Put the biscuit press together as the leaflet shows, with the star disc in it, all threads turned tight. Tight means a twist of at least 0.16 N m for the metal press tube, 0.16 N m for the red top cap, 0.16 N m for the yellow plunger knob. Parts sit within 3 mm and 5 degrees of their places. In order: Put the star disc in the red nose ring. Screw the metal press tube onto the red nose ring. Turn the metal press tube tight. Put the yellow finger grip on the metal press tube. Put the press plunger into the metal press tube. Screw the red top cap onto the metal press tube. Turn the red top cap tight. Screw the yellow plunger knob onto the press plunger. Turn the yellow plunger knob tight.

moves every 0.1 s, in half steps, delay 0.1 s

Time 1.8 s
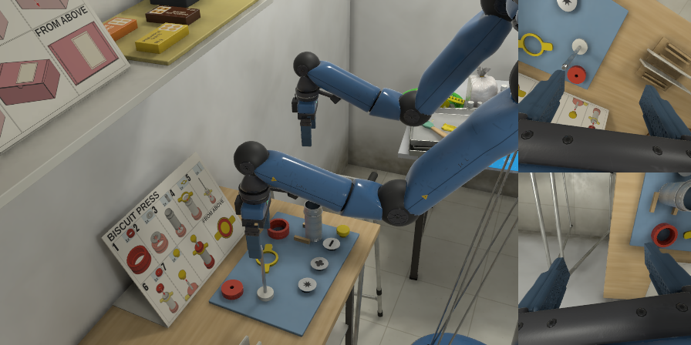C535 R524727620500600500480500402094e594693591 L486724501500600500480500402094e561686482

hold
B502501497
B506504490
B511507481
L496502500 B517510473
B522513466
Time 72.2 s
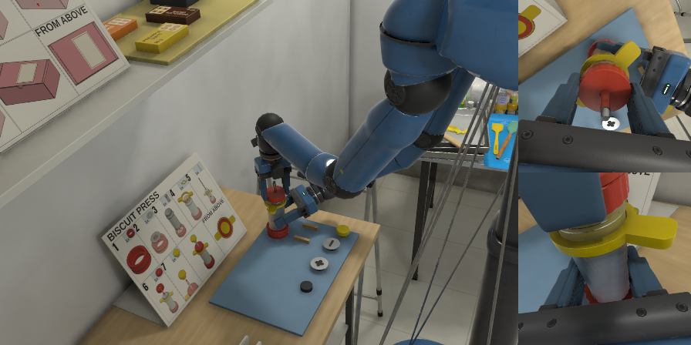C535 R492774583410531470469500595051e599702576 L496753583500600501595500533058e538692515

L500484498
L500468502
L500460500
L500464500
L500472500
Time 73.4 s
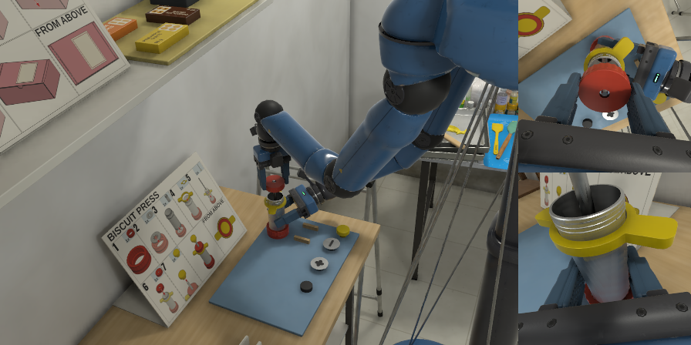C535 R492774582410531470468499595051e599702576 L496743583500600500594500533058e538692516

L500510500
L500508500
hold
hold
hold
L500514498
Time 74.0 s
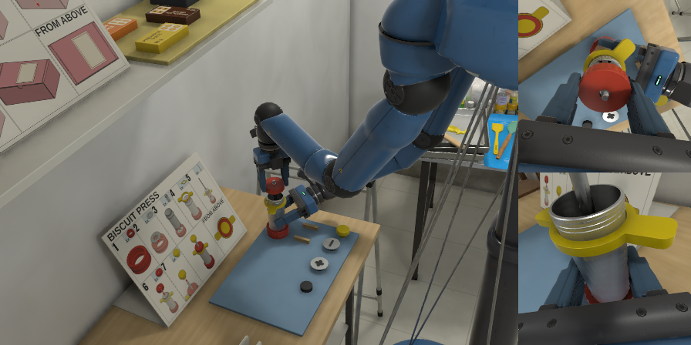C535 R492774582410531470468499595051e599702576 L495745583500600500594500533058e538692516

L500530498
L500534500
L500530500
L500522500
L500516498
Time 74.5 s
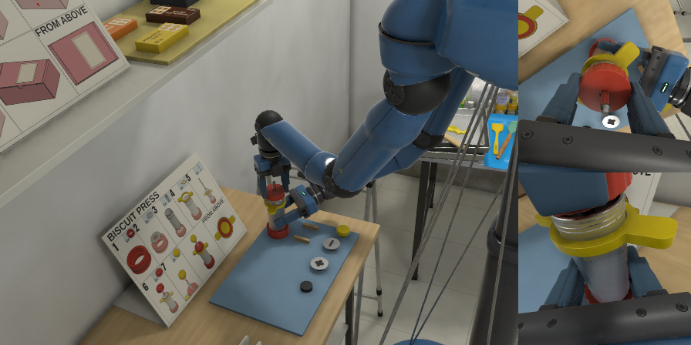C535 R492774582410531470468499595051e599702576 L495752583500600500594500533058e538692516

L500510498
L500508498
hold
hold
L500506500502550500500
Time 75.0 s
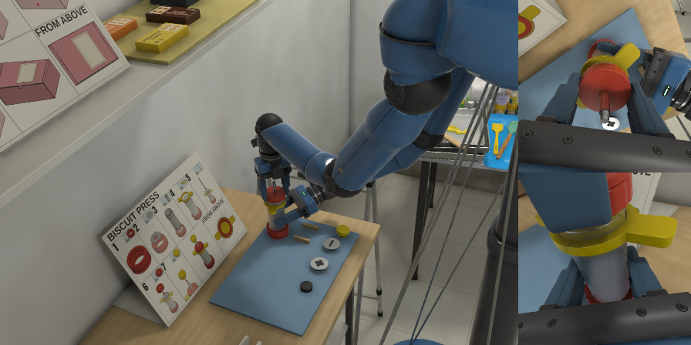C535 R492774582410531470468499595051e599702576 L496753583500600500594500533058e538692516

L500506498502600500500
L500506498500616500500
L500506498500616500500
L500506498500618500500
L500504498500618500500
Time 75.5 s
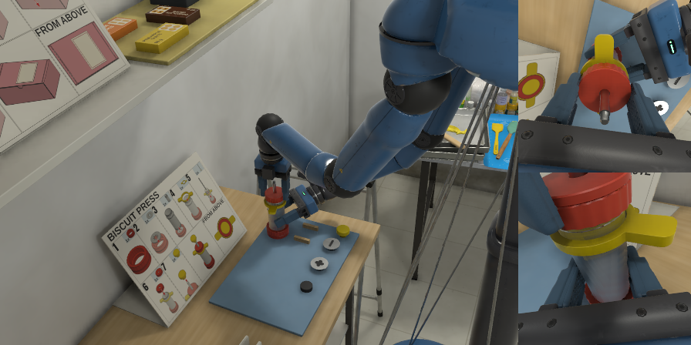C535 R492774582410531470468500595051e599702576 L495753584500600500589500454058e538692516

L500504498500618500500
L500504498500618500500
L500504498500618500500
L500504498500620500500
L500504498498618500500
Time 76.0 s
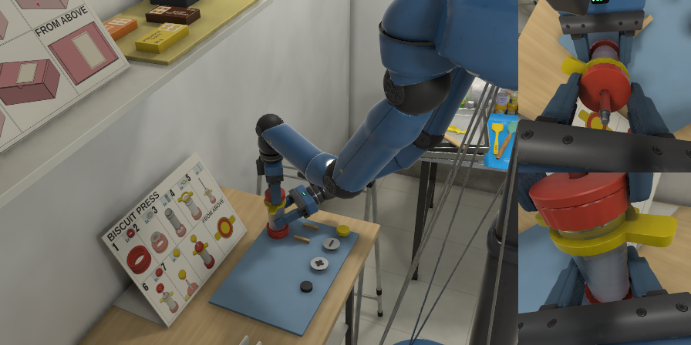C535 R492774582410531470468500595051e599702576 L495754584500600501485501401058e538692515

L500502498498618500500
L500502498500618500500
L500502498500618500500
L500502498498618500500
L500502498498618502500
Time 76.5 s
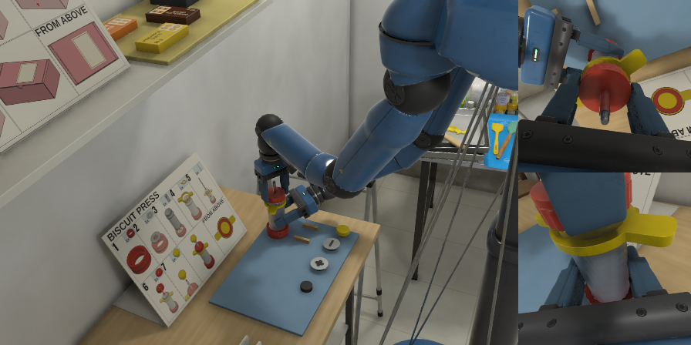C535 R492774582410531470468500595051e599702576 L496754584500600501408501460058e538692516

L500502498500616502500
L500500498500616500500
L500500498500616502500
L500500498500616502500
R498500500498500500500 L500500498500616502500
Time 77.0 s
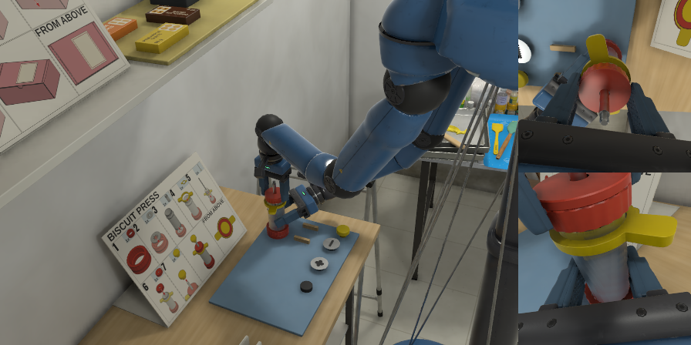C535 R492774582410531470468499595051e599702576 L496754584500600500425500566058e538692516

L498500498500616502500
L500500500500618500500
L500500500500618500500
L500498498500616502500
L500498498500608500511
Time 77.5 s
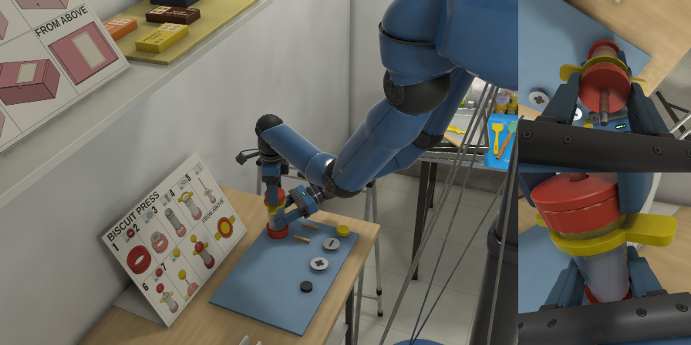C535 R492774582410531469468500595051e599702576 L496754583500600500537500593058e538692516

L500498500500566500500
L500498500500522500500
hold
hold
hold
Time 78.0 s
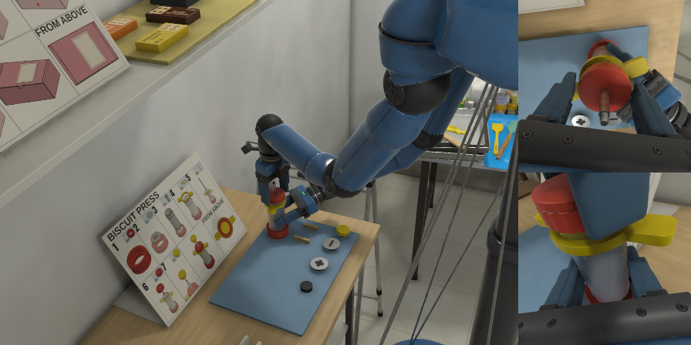C535 R492774582410531470468500595051e599702576 L496754583500600500571500570069e538692516

hold
hold
L500500500500450500500
L500500500500400500500
L500500500500386500500
L500500500500384500500
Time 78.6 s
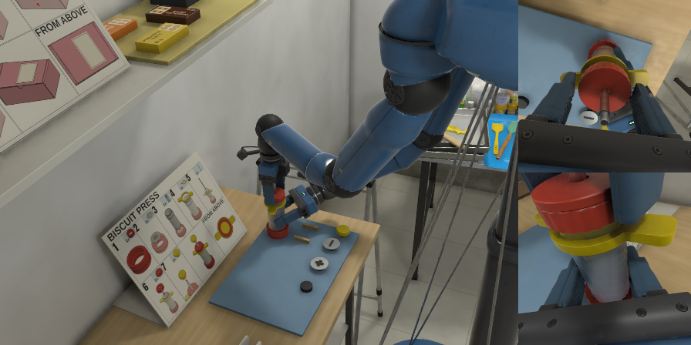C535 R492774582410531470468500595051e599702576 L496754583500600500530500595069e538692516

L498500500500384500500
L498500502500384500500
L498500502500384500500
L500500502500384500500
L500500500500382500500
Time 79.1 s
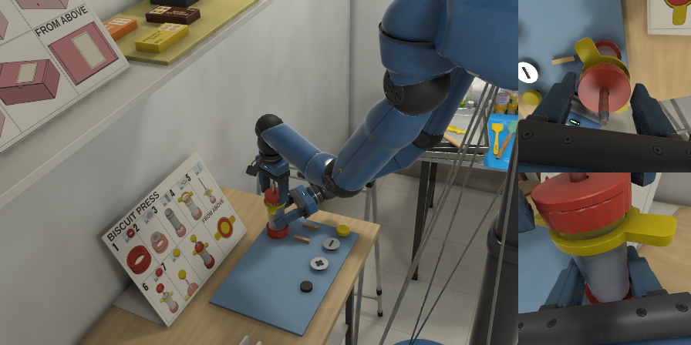C535 R492774582410531470468500595051e599702576 L495754584500600500427500569069e537691516

L500498500500382500500
L500500500500384500500
L500500500500384500500
L500500500500384500500
L500500500500384500500
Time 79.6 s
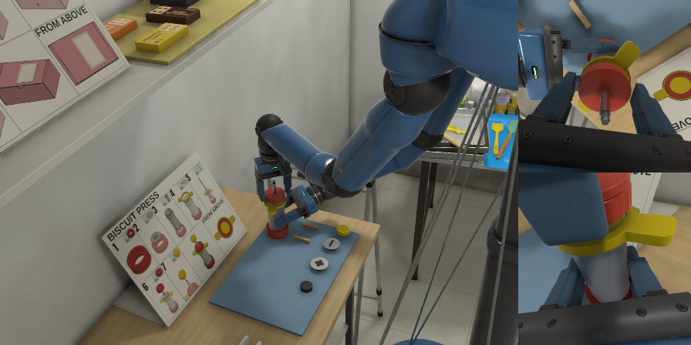C535 R492774582410531470468500595051e599702576 L495754584500600500407500464069e538692516

L498500500500384500500
L498498500500384500500
L500498500500384500500
L500500500502382500500
L500500500502382500500
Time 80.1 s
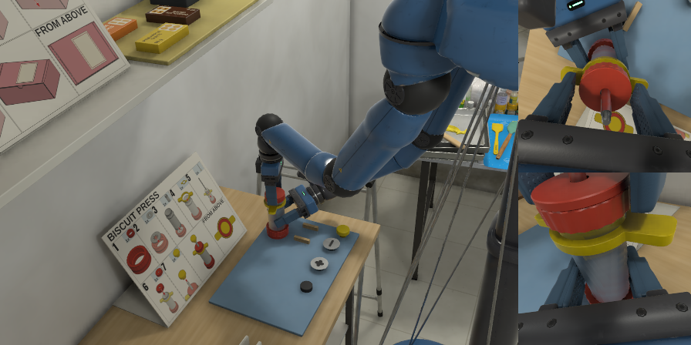C535 R492774582410531470468500595051e599702576 L495754584500600500492500400069e537691516

L500500498500384500500
L500500500500384498500
L500500500500384500500
L500500500500384500500
L500500500500382500485
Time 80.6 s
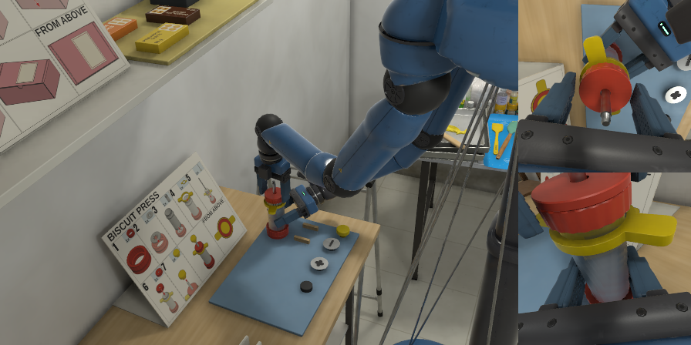C535 R492774582410531470468500595051e599702576 L495754584500600500592500460069e537691516

L500500500500384500500
L500500500500392500500
L500500500500434500500
L500500500500476500500
hold
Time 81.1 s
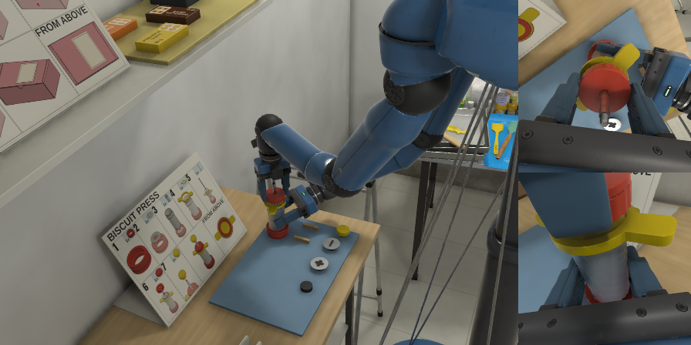C535 R492774582410531470468500595051e599702576 L495754584500600500595500533059e537691516

L500500500500510500495
L500500500500552500500
L500500500500594500500
L500500500500612500500
L498500500500616500500
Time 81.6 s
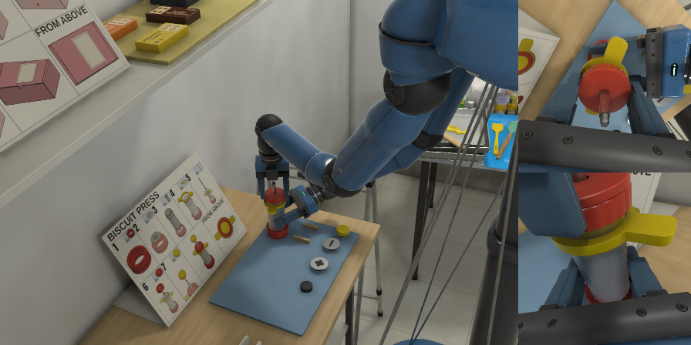C535 R492774582410531470468500595051e599702576 L495754584500600500599500485059e537691516

L498500500500616500500
L498500500500616500500
L498500500500618500500
L498500500500618500500
L500500500502616502500
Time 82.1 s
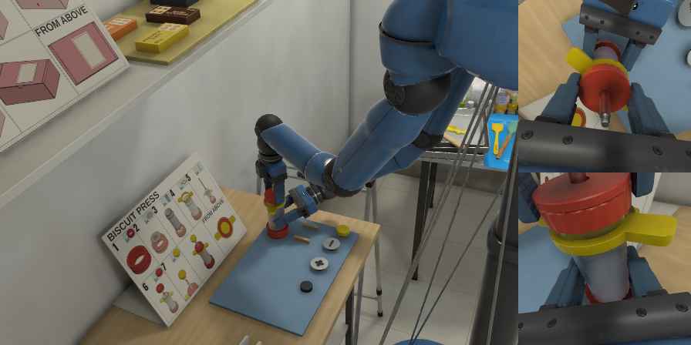C535 R492774582410531470468500595051e599702576 L495754584501600500518500402059e537691516

L500500500502616502500
L500500500500618500500
L498500502500616500500
L498500502500616500500
R500500498 L500500500500618500500
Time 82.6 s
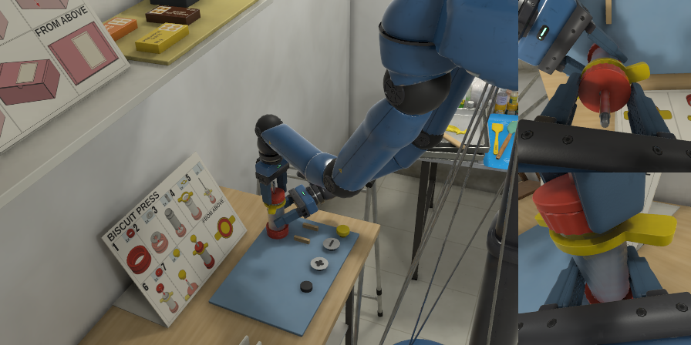C535 R492774582410531470468501595051e599702576 L495754584500600500427500432059e537692516

L500500500500618500500
L500500500500616500500
L500500502500616502500
L500500502500616502500
L500500502500616500500
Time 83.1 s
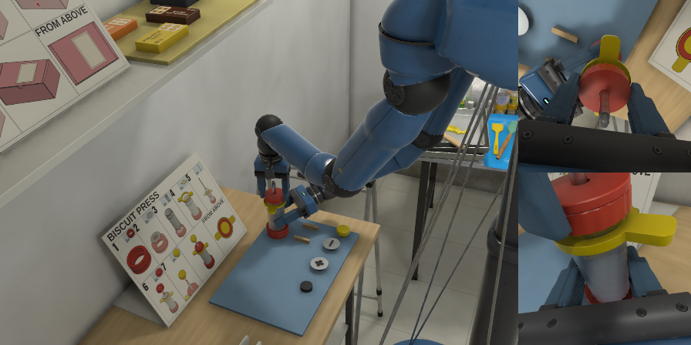C535 R492774582410531470468501595051e599702576 L495754584500600500407500537059e537691516

L500500502502618500500
L500500500502618500500
L500500500500616500500
L500500502500616500500
L500500502500618500500
